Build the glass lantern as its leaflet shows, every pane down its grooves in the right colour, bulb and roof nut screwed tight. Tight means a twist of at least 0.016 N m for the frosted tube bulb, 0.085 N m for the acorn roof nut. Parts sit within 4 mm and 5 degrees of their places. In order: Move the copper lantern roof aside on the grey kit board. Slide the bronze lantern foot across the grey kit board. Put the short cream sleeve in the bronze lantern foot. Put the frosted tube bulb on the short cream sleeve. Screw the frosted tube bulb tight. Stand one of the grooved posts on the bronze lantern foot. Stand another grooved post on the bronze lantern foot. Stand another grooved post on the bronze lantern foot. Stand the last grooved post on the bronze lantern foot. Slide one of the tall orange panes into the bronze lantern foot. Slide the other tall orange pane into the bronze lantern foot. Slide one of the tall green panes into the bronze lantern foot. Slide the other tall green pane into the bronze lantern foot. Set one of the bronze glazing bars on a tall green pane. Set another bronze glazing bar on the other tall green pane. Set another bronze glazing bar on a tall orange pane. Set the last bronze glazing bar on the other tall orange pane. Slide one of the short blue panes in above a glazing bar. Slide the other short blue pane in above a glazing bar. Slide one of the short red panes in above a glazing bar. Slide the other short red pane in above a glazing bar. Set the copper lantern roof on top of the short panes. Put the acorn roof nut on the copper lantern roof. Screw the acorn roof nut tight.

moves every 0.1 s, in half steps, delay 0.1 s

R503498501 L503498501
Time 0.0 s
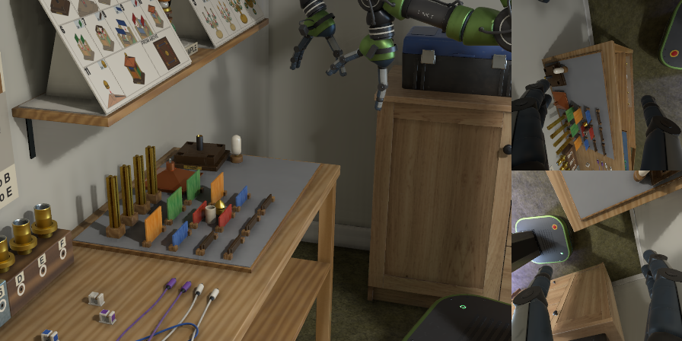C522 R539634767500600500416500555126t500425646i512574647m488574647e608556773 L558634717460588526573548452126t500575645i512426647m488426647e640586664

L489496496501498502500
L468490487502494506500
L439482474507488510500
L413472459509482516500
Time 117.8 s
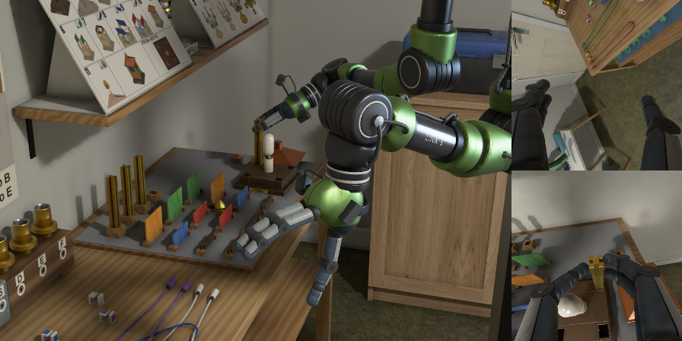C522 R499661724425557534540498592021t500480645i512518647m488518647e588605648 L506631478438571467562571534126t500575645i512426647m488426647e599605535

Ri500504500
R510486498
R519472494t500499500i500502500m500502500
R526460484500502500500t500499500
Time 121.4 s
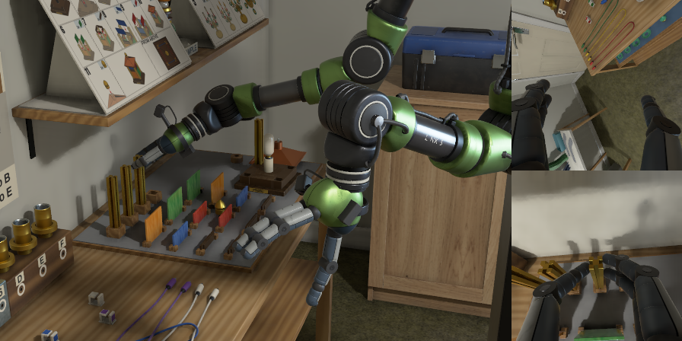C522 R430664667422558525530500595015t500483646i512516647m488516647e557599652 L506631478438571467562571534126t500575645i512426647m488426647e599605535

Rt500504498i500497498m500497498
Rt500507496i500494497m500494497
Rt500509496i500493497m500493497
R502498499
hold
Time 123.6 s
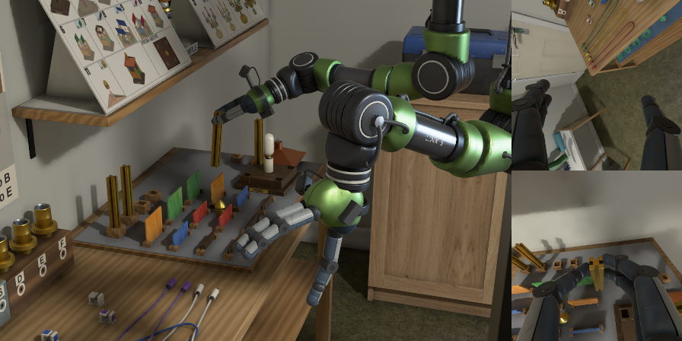C522 R477647696420550532536498593013t500485645i512515646m488515646e594605641 L506631478438571467562571534126t500575645i512426647m488426647e599605535

R582530548497504488500
R555534531498504490500
R529524518
hold
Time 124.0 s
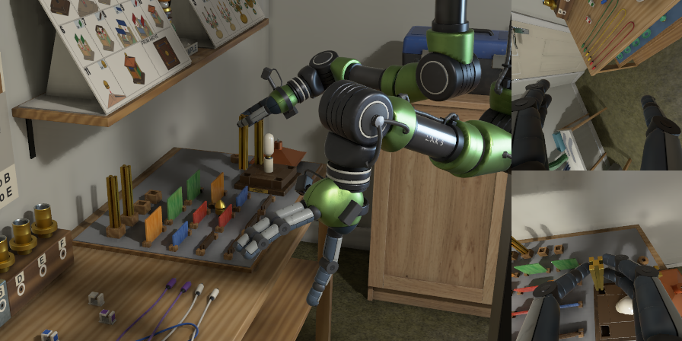C522 R490652703424556533538497593013t500485645i512515646m488515646e596605637 L507631478438571467562571534126t500575645i512426647m488426647e599605535

hold
R503500501
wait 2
R502502499
R502506499497502499500
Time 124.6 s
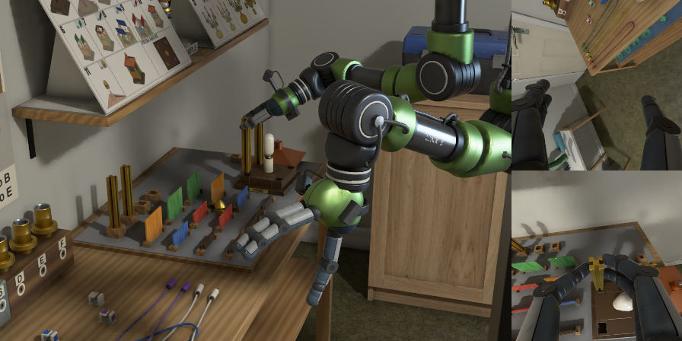C522 R491653704425557533538497592013t500485645i512515646m488515646e596605637 L506631478438571467562571534126t500575645i512426647m488426647e599605535

R502508499
R502510499
R502512499
R502514499
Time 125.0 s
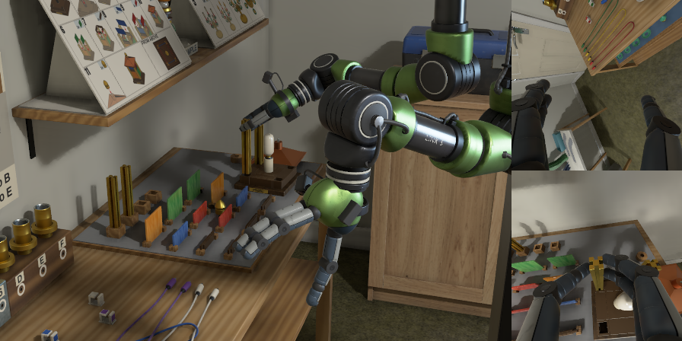C522 R491655704425558533539498592013t500485645i512515646m488515646e595605638 L506631478438571467562571534126t500575645i512426647m488426647e599605535

R502518499
R502522499
R503524501
R503520501
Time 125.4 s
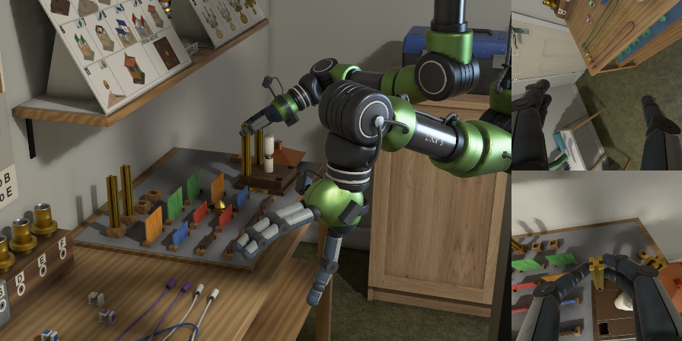C522 R491658704425558533539498592013t500485645i512515646m488515646e595605638 L506631478438571467562571534126t500575645i512426647m488426647e599605535

R503514501
hold
hold
hold
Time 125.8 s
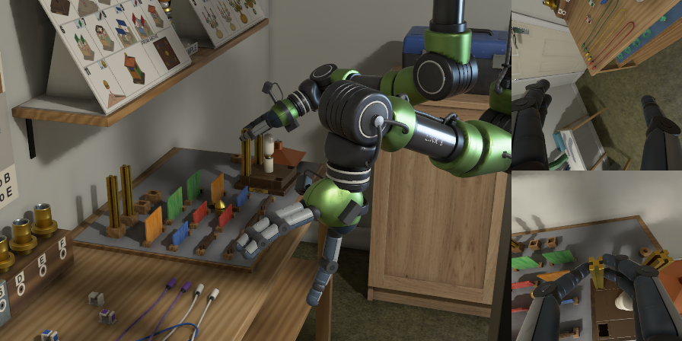C522 R491661704425558533539498592013t500485645i512515646m488515646e594605639 L506631478438571467562571534126t500575645i512426647m488426647e599605535

R502500499t500505498i500495498m500495498
Rt500502499i500498499m500498499
Rt500499500i500501500m500501500
Rt500498500i500502500m500502500
Rt500497500i500504500m500504500
Rt500496500i500505500m500504500
Rt500495500i500505500m500505500
hold
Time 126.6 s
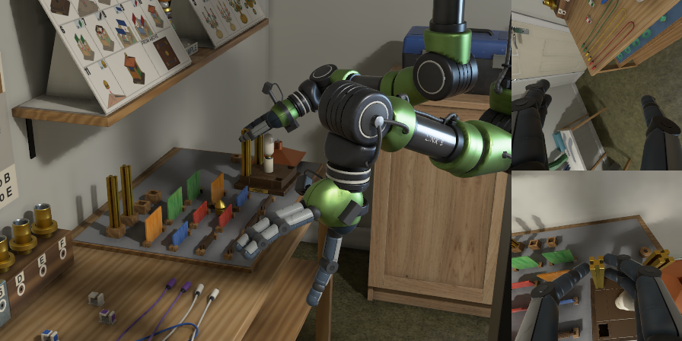C522 R491661704426558533539498592020t500481645i512519646m488518646e594605639 L506631478438571467562571534126t500575645i512426647m488426647e599605535

hold
R510488498i500501500
R521472493t500498500i500502500m500502500
R526460484
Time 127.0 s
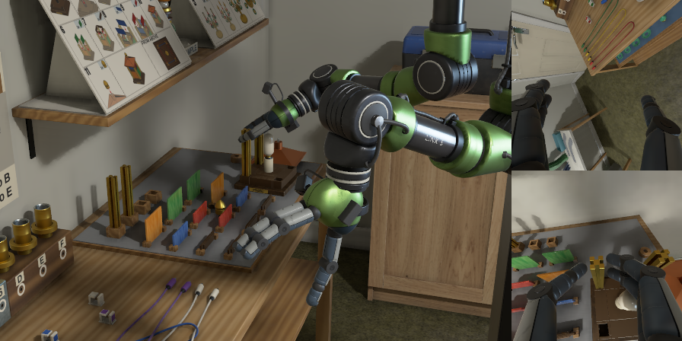C522 R491661704425558533539498592027t500477645i512522646m488522646e595605638 L506631478438571467562571534126t500575645i512426647m488426647e599605535

R522454475500502500500t500498501
R504458459499504498500
R483466440498504496500
R455480426
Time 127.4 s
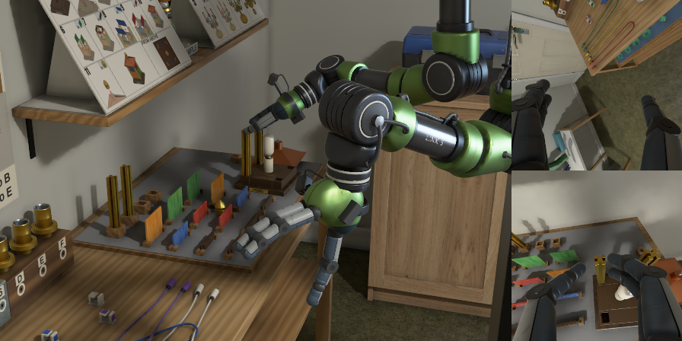C522 R495654700426558534540498592031t500475646i512524647m488523646e599604634 L507631478438571467562571534126t500575645i512426647m488426647e599605535

R431492416499498498500
R412502412
R398508409498494501500
R391512408499492503500
